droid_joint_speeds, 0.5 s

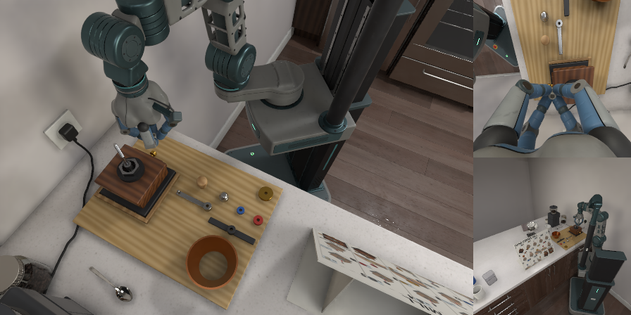R joints 5 -48 2 90 -3 88 48, 465 218 1117, 0 0 -100, 100 -4 0, 9, tips 0 -14 156, 15 0 157, 0 14 156, -13 0 157. Torso joints 580. Base. Camera 377 648 1699, -13 -49 -87, -97 24 1

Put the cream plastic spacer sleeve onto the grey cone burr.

[-0.19, 0.46, 0.52, -0.93, 0.07, 0.41, -0.33, 1.00, 0.000, 0.000, 0.000, 0.000, 0.000, 0.000, 0.000, 0.000, 0.000, 0.000, 0.000, 0.000, 0.000, 0.000, 0.000, 0.000]
